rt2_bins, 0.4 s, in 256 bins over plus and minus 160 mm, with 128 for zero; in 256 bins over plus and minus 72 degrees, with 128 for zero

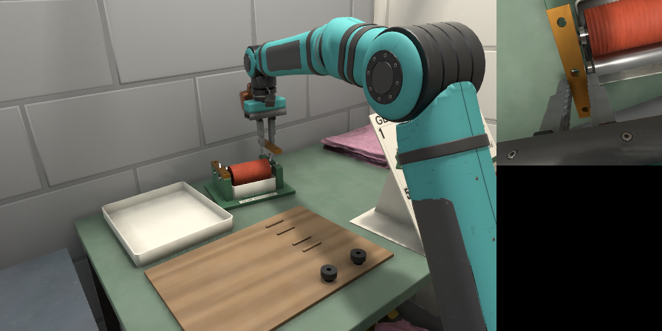R 819 -263 937, 0 0 -100, 31 95 0, 20. Base. Camera 59 404 1256, 74 -57 -36, -64 -77 -8

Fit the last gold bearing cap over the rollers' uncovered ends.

0 128 128 115 128 128 128 255 128 128 128
